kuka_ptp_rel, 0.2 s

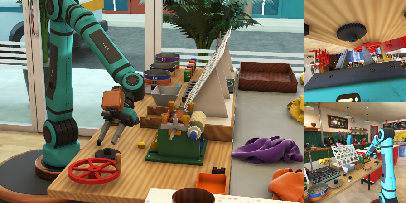R joints 42 3 119 -64 54 105, 423 -551 842, -26 -74 -62, 94 -33 0, 40. Base. Camera 762 -1933 1414, -13 95 -30, 99 14 1

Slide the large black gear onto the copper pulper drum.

PTP_REL {A1 0.19, A2 0.82, A3 1.43, A4 -1.81, A5 -1.58, A6 1.97}
